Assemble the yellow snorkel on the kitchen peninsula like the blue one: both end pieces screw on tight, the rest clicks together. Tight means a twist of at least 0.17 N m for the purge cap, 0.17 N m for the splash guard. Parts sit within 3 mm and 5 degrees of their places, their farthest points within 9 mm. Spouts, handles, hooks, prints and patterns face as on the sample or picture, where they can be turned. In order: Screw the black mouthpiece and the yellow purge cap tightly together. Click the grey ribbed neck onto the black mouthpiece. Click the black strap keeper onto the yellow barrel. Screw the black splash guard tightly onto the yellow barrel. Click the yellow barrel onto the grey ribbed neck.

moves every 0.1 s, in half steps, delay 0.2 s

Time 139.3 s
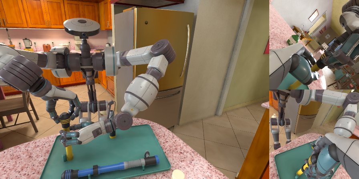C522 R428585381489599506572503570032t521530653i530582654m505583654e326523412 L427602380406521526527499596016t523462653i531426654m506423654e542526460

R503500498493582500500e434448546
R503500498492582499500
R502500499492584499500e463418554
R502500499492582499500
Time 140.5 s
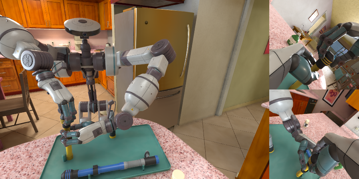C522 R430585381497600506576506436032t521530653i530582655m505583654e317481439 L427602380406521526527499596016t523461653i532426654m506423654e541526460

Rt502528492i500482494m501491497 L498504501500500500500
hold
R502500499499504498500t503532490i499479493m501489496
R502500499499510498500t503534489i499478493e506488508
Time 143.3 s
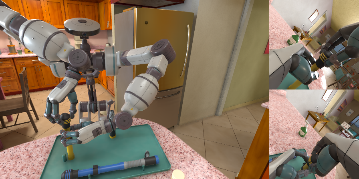C522 R429585379498600498443497418032t521530653i530582654m505583654e345482430 L427602380406522526526499597013t522459652i531428654m506424654e542526460

R500502500497540502500t504531490i498481493m501489495e532516486
R500500500498540501500t505534489i498478492m501487495e522530476
R498502497498536501500t504533490i499479493m501488495
R496502498500526503500t503526493i499483495m500491496
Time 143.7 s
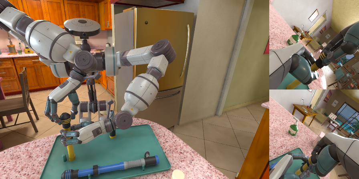C522 R429585379496600497423495437032t521530653i530582654m506583654e352484428 L427602380406522526526499596012t521459652i531428654m507424654e542526460

R498500501500516503500t502527492m500490496
R500500503500512503500t502531491i499480494m501489496 Lt503472489i498518493m499513495
R498500501500512503500t502534489i499478492m501488495
R499502498500514503500
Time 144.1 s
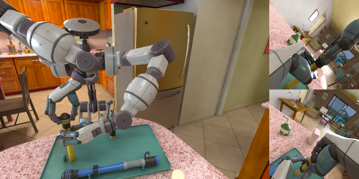C522 R429585379495600497413495451032t523530653i530582654m505583654e356487426 L426602380406522526526499597009t521456651i531430653m507424653e542526460

R497502500500518503500
R497502500498526501500
R497502500498534501500 Lt505472489m501513494
R497502500498538504500
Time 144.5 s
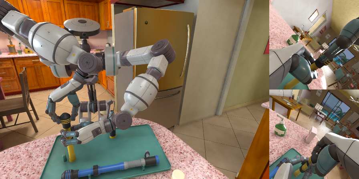C522 R429585379495600497408494461032t522530653i530582654m505583654e358488425 L426602380406522526526499596008t520456651i531431653m506425653e542526460

R497502500498534504500
R497502500500526503500
R496502501501518504500e514500502
R496502501501514504500
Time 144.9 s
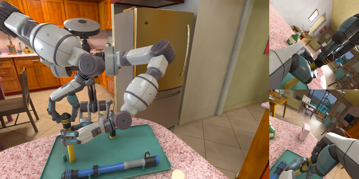C522 R429585379494600496401494485032t522530653i530582654m505583654e363490424 L426602380406522526526499596004t521454651i531432653m507427653e542526460

R496502501501512504500e522494506
R496504501500512503500 Lt505477491i498516494m500511496
R496502501500514503500e519494505
R494502499501516504500
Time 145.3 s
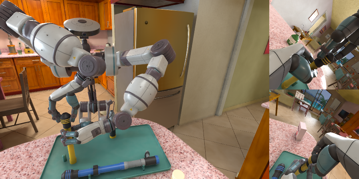C522 R429585379494600497400494495032t522530653i529582654m505583654e365490424 L426602380406522526526499596000t521451650i531433652m507429652e542526460

R496502498501516504500
Lt505476490i500517493m500511495
hold
hold
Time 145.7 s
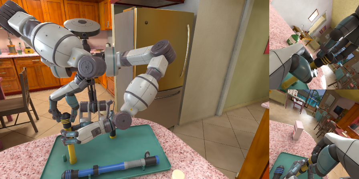C522 R429585379494600497400494505032t521530653i529582654m505583654e367489425 L426602380406522526527500596000t521451650i529433653m507431653e542527460

Rt502534489 L509500495t504479492i500515495m500509496
L511500494t502491497i500506498m500504498
Lt500500499i499500500m500499500
Lt500500499
Li499500499
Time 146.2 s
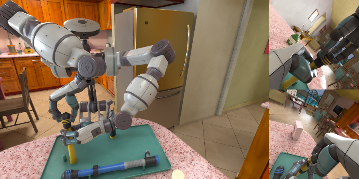C522 R429585379494600497400494505032t521530653i529582654m505583654e368489425 L426602380406522526527499596000t521452650i530433653m506431653e542527460

Lt500499500i500500499m500500499
Lt500501500i500499499m500498499
L509500495t500506500i501493500m500492499
Lt500514502i501486501m500487500
R496500501 L508498497t500520502i501480501m500484500
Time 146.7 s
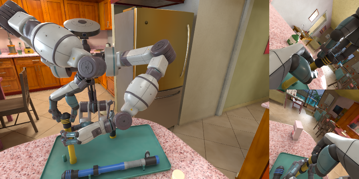C522 R429585379494600497400494506032t521530653i529582654m505583654e368489425 L426602380406522526526499596005t521455651i529430653m506428654e542527460

R497498500 L509498498502500506500t500522502i501483501m499482500
Rt501528492i500482494m501490496 L510500500503500510500t500511501i500490501m499490501
R500498500500488503500t500524494i500485496m501492497 L516504498505498516500t500503501i500497501m500497501
R503500500500474503500 L519502498505498519500t500498500m500502501
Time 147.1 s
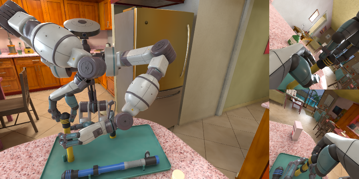C522 R428585379493600497400493506032t521530653i529582654m505583654e368489425 L428602379406521526526499597042t521473653i530411654m506410654e542527460

R504500502500458503500 L520502497505498519500t500498500i500501500
R502500503498446504500t502528492i499483494m501490496e481476515 L516500498504500515500
R502498503498440504500t502531491i499481494m501489496 L507500500502500509500
R502498503498438504500t503534489i499479492m501488495
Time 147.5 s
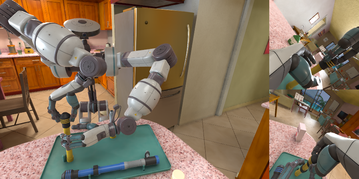C522 R429585379491600496401491489032t520530653i530582654m506583654e366488426 L431602379404508525525499597049t521477653i530408655m506407655e545533461

R500504503498440504500i500479493e445506492
R498502501498442504500
R500502500498450504500
R501500502498464501500
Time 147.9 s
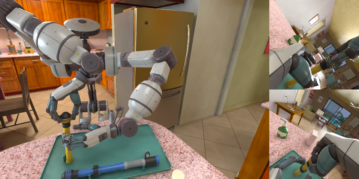C522 R429585379491599491415488449032t520530653i530581654m506583654e359485427 L432602379403505525525499597048t521476653i530408655m506408655e545535461

R502500503500480500500
hold
Rt503528492i498483494m500490496
Rt502524494i498486496m500491497 L502502499
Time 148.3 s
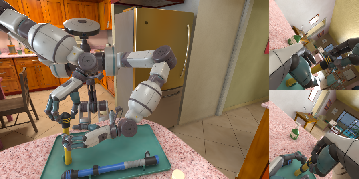C522 R429585379492599488432486428031t520530653i531581654m506583654e352485427 L432602379403505525525499597048t521476653i530408655m506408655e545534461

hold
hold
hold
R503500500502500499500
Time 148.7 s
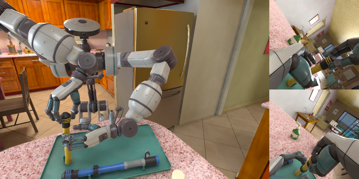C522 R430585379492599488432486428032t521530653i530582654m505583654e352485427 L432602379403505525525499597048t521476653i530408655m506408655e545535461

R506500498505500496500
R506500495509500495500
R506500495512500493500
R506500495511500494500
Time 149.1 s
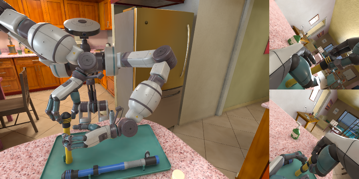C522 R430585379493599490432488428032t521530653i530582654m505583654e351485427 L432602379403505525525499597048t521476653i530408655m506408655e545534461

R505500496506500495500
R503502500503500498500
R501506502
R501508502
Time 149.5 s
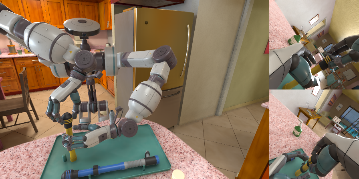C522 R431585379497600496432495427032t521530653i530582654m505583654e349487426 L432602378403505525525499597048t521476653i530408655m506408655e545535461

R502508499
Rt503528493i500483495m501490497
R499510498t504531491i500481494
Rt504534489i499479493m501488496
